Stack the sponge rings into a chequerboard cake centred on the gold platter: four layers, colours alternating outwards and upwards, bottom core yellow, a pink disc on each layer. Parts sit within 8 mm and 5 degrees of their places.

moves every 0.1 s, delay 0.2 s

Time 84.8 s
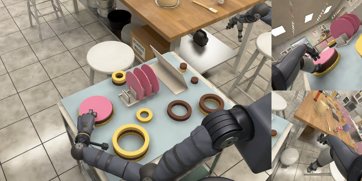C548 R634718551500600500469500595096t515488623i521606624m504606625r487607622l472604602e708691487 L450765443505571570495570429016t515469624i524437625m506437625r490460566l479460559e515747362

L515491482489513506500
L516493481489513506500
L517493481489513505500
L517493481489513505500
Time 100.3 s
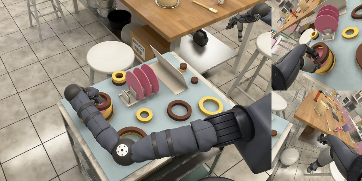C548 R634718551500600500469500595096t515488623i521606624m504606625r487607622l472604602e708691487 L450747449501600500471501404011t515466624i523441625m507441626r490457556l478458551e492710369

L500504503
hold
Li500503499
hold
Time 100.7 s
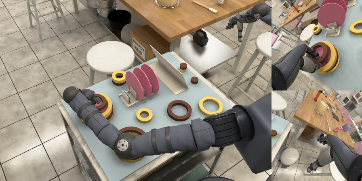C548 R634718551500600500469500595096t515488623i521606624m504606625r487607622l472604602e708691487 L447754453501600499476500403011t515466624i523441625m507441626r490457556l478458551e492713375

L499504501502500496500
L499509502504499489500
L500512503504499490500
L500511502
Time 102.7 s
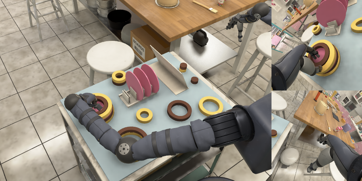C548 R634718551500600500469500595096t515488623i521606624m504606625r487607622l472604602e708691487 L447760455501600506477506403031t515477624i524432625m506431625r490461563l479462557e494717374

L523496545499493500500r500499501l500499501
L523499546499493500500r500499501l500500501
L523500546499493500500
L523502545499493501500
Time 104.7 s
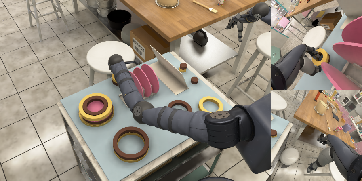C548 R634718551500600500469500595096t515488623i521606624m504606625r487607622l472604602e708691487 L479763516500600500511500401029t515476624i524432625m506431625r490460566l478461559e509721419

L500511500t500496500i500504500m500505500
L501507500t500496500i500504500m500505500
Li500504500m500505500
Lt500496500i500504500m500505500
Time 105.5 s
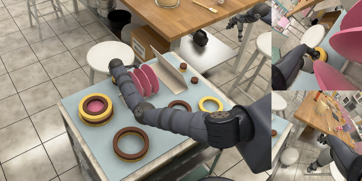C548 R634718551500600500469500595096t515488623i521606624m504606625r487607622l472604602e708691487 L478769516500600500511500401016t515470625i523438625m506439626r490460566l478461559e510723419

L499489498t500495499i500504500r500500497l500500498e495495495
L494483488r500500497l500500498
L488480474
L483481462r500499498l500499498
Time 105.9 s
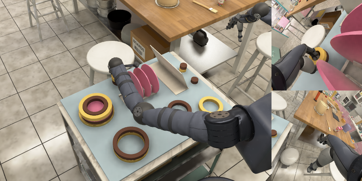C548 R634718551500600500469500595096t515488623i521606624m504606625r487607622l472604602e708691487 L478767516500600500511500401014t515468624i523438625m506439625r490460563l479460556e509722419

L480482458
L479483457
L480484457
L480487456
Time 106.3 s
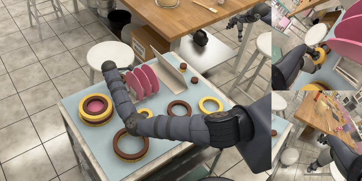C548 R634718551500600500469500595096t515488623i521606624m504606625r487607622l472604602e708691487 L470759499500600500511500401014t515468624i523439626m506440625r490459560l479460554e502722405

L480488456
L479490455
L479492455
L479497456
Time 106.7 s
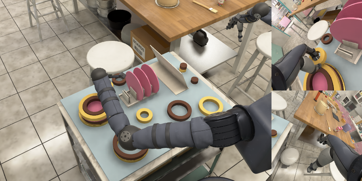C548 R634718551500600500469500595096t515488623i521606624m504606625r487607622l472604602e708691487 L461753480500600500511500401014t515468624i523439626m506440625r490459560l479459554e495719388

L480502458
L485508467e497487473
L491511480
L496509491
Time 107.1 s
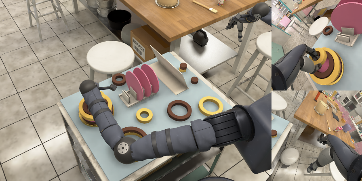C548 R634718551500600500469500595096t515488623i521606624m504606625r487607622l472604602e708691487 L452753462500600500511500401014t515468624i523439626m506440625r490459560l479459554e493714372

hold
L500500500
hold
hold
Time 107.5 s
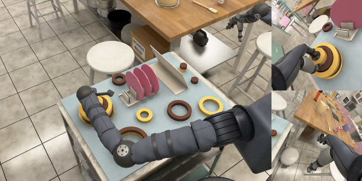C548 R634718551500600500469500595096t515488623i521606624m504606625r487607622l472604602e708691487 L451755458500600500511500401014t515468624i523439626m506440625r490459560l479459554e492712367

L500501500501500497500
L499503501502500493500
L499503502503500491500
L499503502503500491500
L500505501502500493500
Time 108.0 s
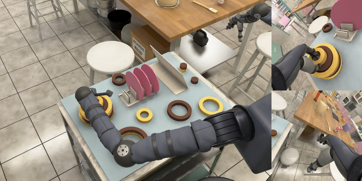C548 R634718551500600500469500595096t515488623i521606624m504606625r487607622l472604602e708691487 L451756458505600501511501401014t515468624i523439626m506440625r490459560l479459554e493713368

L500507501
L499506500500499500500
L497503499500499502500
L498503499500500506500
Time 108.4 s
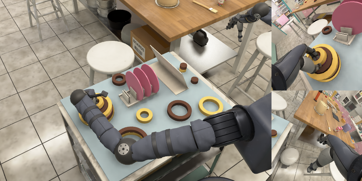C548 R634718551500600500469500595096t515488623i521606624m504606625r487607622l472604602e708691487 L451758459515599505511503401014t515468624i523439626m506440625r490459560l479459554e493716372

L501505499499500510500i500502499m500502499r500499499
L504505499499500509500t500498500i500501500m500501500
L504504499499500507500t500501500i500499500m500499500r500501500
L503502500t500502500i500498500m500498500r500501501
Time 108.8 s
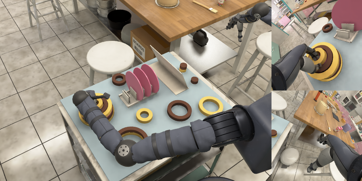C548 R634718551500600500469500595096t515488623i521606624m504606625r487607622l472604602e708691487 L450760459507600504512503401014t515468624i524439625m506440625r490459560l479459554e493715369

Lt500503500i500497500m500497500
Lt500504500i500496500m500496500
Lt500505500i500494500m500493500r500500502l500500502
Ll500502503
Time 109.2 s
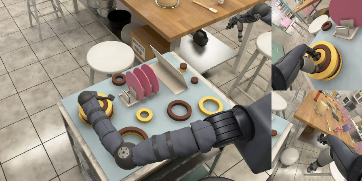C548 R634718551500600500469500595096t515488623i521606624m504606625r487607622l472604602e708691487 L451762459501600503511503401018t515470624i524437626m507438626r490459560l479459554e493715366

Lr500500502
L500498500r500500502l501501503
L502490501r500500502
L506480504t500505500i500496500m500496500r500500502
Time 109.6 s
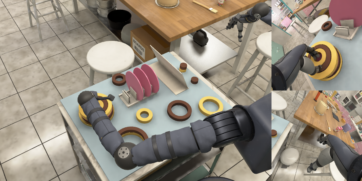C548 R634718551500600500469500595096t515488623i521606624m504606625r487607622l472604602e708691487 L451762459501600503511503401029t515475624i524431626m507431626r490459562l478461556e493715366

L514469510t500512500i500489500m500489500r500500502l500500501
L524463517l500500501
L532465523501501501500i500493500r500500502
L536470526
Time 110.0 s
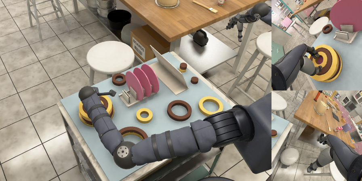C548 R634718551500600500469500595096t515488623i521606624m504606625r487607622l472604602e708691487 L454754461501600503512503401038t515480624i524427626m507427626r490459564l479461559e492712366

L539475528501500500500
L540478530
L541481530502500500500
L542484531
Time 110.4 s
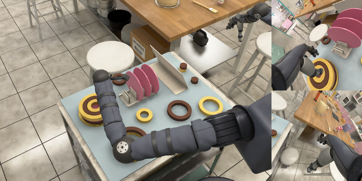C548 R634718551500600500469500595096t515488623i521606624m504606625r487607622l472604602e708691487 L469740472500600504511504401052t515487624i524420626m507420626r490459566l479461559e492711372

L543487531502500500500
L544488531502500500500
L544490531
L544492532501500500500
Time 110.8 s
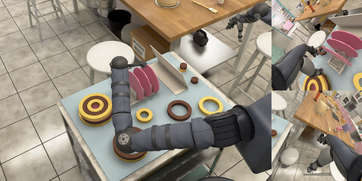C548 R634718551500600500469500595096t515488623i521606624m504606625r487607622l472604602e708691487 L487733485500600507511507401052t515487624i524420626m507420626r490459566l479461559e494715384

L544494532
L544495532
L544496532
L544498532
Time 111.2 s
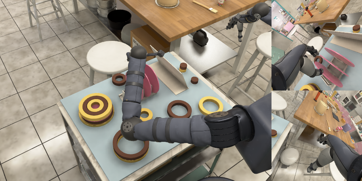C548 R634718551500600500469500595096t515488623i521606624m504606625r487607622l472604602e708691487 L507729499499600508511508401052t515487624i524420626m507420626r490459566l479461559e499719400

L544501532500500500500
L544503532499500500500
L544505532498500500500
L543507532
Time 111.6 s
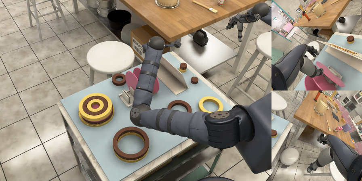C548 R634718551500600500469500595096t515488623i521606624m504606625r487607622l472604602e708691487 L526729513500600508511508401052t515487624i524420626m507420626r490459566l479461559e508720417

L543511532499500500500
L542514531498500500500e530495529
L541519529498500500500
L539524528499500500500
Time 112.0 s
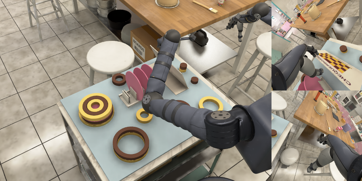C548 R634718551500600500469500595096t515488623i521606624m504606625r487607622l472604602e708691487 L545732527500600505511505401052t515487624i524420626m507420626r490459566l479461559e521720433

L536531526499500500500
L532536524499500500500
L526541520499500499500
L520542515
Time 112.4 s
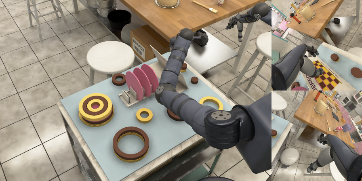C548 R634718551500600500469500595096t515488623i521606624m504606625r487607622l472604602e708691487 L560740537500600502511502401052t515487624i524420626m507420626r490459566l479461559e535719443

L512535509500500500500
L506525504
L501512501
hold
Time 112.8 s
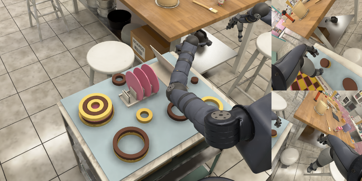C548 R634718551500600500469500595096t515488623i521606624m504606625r487607622l472604602e708691487 L572759545500600499511499401052t515487624i524420626m507420626r490459566l479461559e546722446

hold
hold
L500507500
L500514500t500495500i500504500m500505500
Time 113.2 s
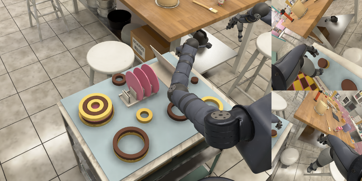C548 R634718551500600500469500595096t515488623i521606624m504606625r487607622l472604602e708691487 L572762546500600500511500401052t515487624i524420626m507420626r490459566l479461559e547723446

L500516500t500494500i500505500m500506500
L500515500i500505500m500506500
L500510500t500496500i500506500m500506500
L500506500t500496500i500506500m500506500
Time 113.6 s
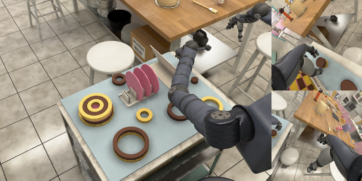C548 R634718551500600500469500595096t515488623i521606624m504606625r487607622l472604602e708691487 L572766546500600500511500401045t515484624i524423626m507424626r490459566l479461559e548725446

L500502500i500506500m500506500
Lt501500500i500501500m500502500
Lt501495499i500502499m500502498r500500499l500500499
Lr500500497l500499498
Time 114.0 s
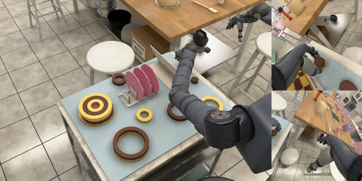C548 R634718551500600500469500595096t515488623i521606624m504606625r487607622l472604602e708691487 L572769546500600500511500401037t515481625i524429626m507430626r490459566l479461559e549726445

L500499499t500493499i500503499m500503499
L499490498t499495500r500500497l500500498
L498479496r499500497l500500498
L495465491500501500500e483492498
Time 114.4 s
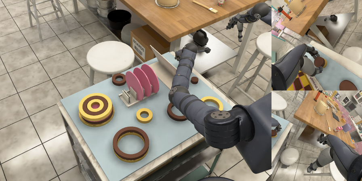C548 R634718551500600500469500595096t515488623i521606624m504606625r487607622l472604602e708691487 L572769546500600500511500401036t516480624i524429625m507430625r490459564l479461558e549726445

L491455485e477490496
L485452480500501500500e474490494
L480453478e473489492
L474456476
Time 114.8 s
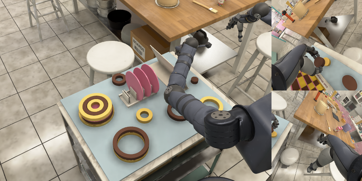C548 R634718551500600500469500595096t515488623i521606624m504606625r487607622l472604602e708691487 L570758543500600500510500401035t514480625i524430625m507430625r490460561l478460556e542723444

L470460474499501500500t501495499r500499499l501500499
L465467472
L460471471
L457477471
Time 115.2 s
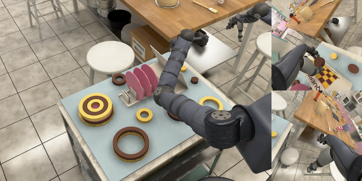C548 R634718551500600500469500595096t515488623i521606624m504606625r487607622l472604602e708691487 L559737532500600501509501400035t515480625i524430625m507431625r490459561l478460555e530719440

L455482470500501499500
L454486470
L454489470499501500500
L454493470
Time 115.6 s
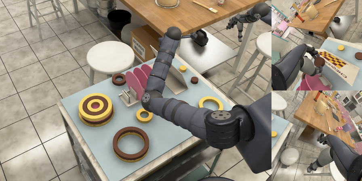C548 R634718551500600500469500595096t515488623i521606624m504606625r487607622l472604602e708691487 L541727520500600501509501400034t515480624i524430625m507431625r490459560l479460555e516718430

L453496469499501500500
L453499469500502500500e476496463
L453501470500502500500
L453503470500502500500
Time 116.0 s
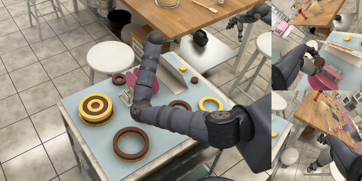C548 R634718551500600500469500595096t515488623i521606624m504606625r487607622l472604602e708691487 L523724508500600500508500400034t515479624i524430625m507431625r490459560l479460555e505717416

L453505470499502500500
L453508470499502500500
L454510470500503500500
L455513471500503500500
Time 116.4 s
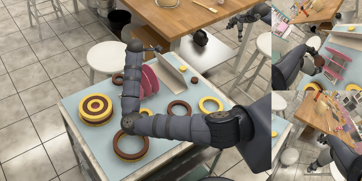C548 R634718551500600500469500595096t515488623i521606624m504606625r487607622l472604602e708691487 L503724495500600501504501400034t515479624i524430625m507431625r490459560l479460555e497715400

L455516472500502500500
L456519473500502500500
L457522474500503500500
L458527476500503500500
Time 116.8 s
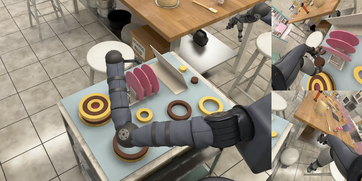C548 R634718551500600500469500595096t515488623i521606624m504606625r487607622l472604602e708691487 L483729483500600500500500400034t515479624i524430625m507431625r490459560l479460555e493714386

L459531478499502500500
L463535481500502500500
L467536485500502501500
L476531490
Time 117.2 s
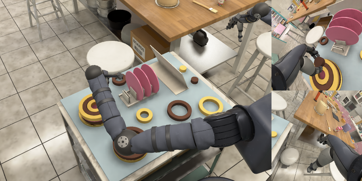C548 R634718551500600500469500595096t515488623i521606624m504606625r487607622l472604602e708691487 L464740472501600500496500400034t515479624i524430625m507431625r490459560l479460555e493714379

L485521494500501501500
L493510497
hold
L500500500
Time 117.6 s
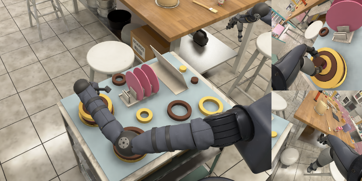C548 R634718551500600500469500595096t515488623i521606624m504606625r487607622l472604602e708691487 L450755466500600500494500400034t515479624i524430625m507431625r490459560l479460555e494717380

hold
L500501500500500499500
L498504501499500492500
L497508502499500487500
L499508502500500490500
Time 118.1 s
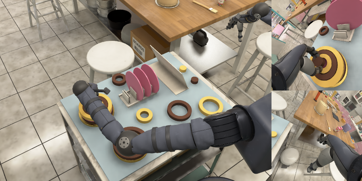C548 R634718551500600500469500595096t515488623i521606624m504606625r487607622l472604602e708691487 L450756466500600500494500400034t515479624i524430625m507431625r490459560l479460555e494717381

L500507501
L499503499
L498501499500500503500
L499503500500500507500
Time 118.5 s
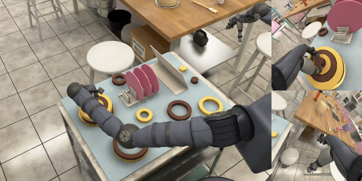C548 R634718551500600500469500595096t515488623i521606624m504606625r487607622l472604602e708691487 L449759466514599499494500400034t515479624i524430625m507431625r490459560l479460555e495717388

L502506500500500510500t500497500i499501500m500502500
L504505500500500509500t500499500i500501500m500501500
L504503500501500506500t500501500i500499500m500499500
Lt500502500i500498500m500498500
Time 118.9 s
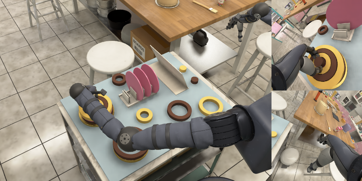C548 R634718551500600500469500595096t515488623i521606624m504606625r487607622l472604602e708691487 L449761466505600499493500400034t515479624i524430625m507431625r490459560l479460555e495718385

Lt500503500i500496500m500496500
L500500501500500500500t500504500i500495500m500495500
Lt500506500i500492500m500491500r500500502l500500502
Lt500504500l500501503
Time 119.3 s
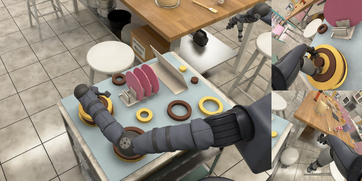C548 R634718551500600500469500595096t515488623i521606624m504606625r487607622l472604602e708691487 L450762466499600500494500400037t515481624i524429625m507429626r490459560l479460555e495719381

Lm500494500l500501504
Lr500500502l500500502
L501497500500501500500m500499500r500500502l501500502
L505491501500503501500r500500502
